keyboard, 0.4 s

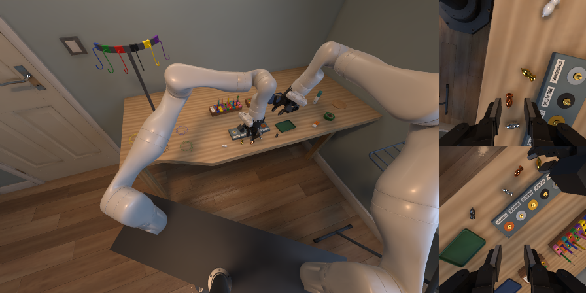R 303 528 621, -27 94 21, -89 -32 33, 30. L 168 637 542, -1 100 0, -51 0 86, 30. Camera 717, 0 81 59, 100 0 0

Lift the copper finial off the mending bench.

L> d7 f23 s1 e3
